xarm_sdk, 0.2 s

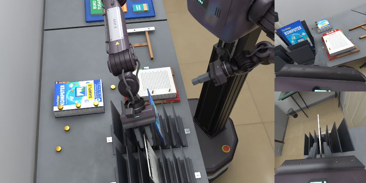R 525 183 231, 13 66 -74, 85 -46 -26, 22. L 183 56 173, 75 -43 -51, -63 -69 -35, 0. Base. Camera 852 582 1252, -34 -47 -82, -81 58 0
right.set_servo_cartesian([525.4, 183.0, 230.6, -160.6, -38.3, 49.0])
right.set_gripper_position(167)
left.set_servo_cartesian([183.2, 56.1, 172.6, -144.9, -51.9, -71.6])
left.set_gripper_position(0)
base.move(0.0, 0.0, 0.0)

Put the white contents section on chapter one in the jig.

right.set_servo_cartesian([525.9, 183.2, 229.7, -160.6, -38.4, 48.9])
right.set_gripper_position(0)
left.set_servo_cartesian([183.1, 56.1, 172.6, -144.9, -51.8, -71.7])
base.move(-0.1, 0.1, 0.0)
